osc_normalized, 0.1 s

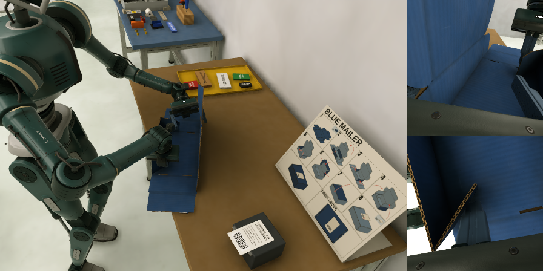R 452 -98 890, 0 37 -93, 100 1 0, 0. L 527 96 933, 34 -94 -10, -94 -33 -12, 110. Base. Camera 601 -931 1763, -1 75 -66, 100 6 4

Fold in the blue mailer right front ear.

[-0.042, 0.032, -0.001, 0.029, 0.005, 0.000, 1.00, 0.000, 0.000, 0.000, 0.000, 0.000, 0.000, -1.00, 0.000, 0.000, 0.000]
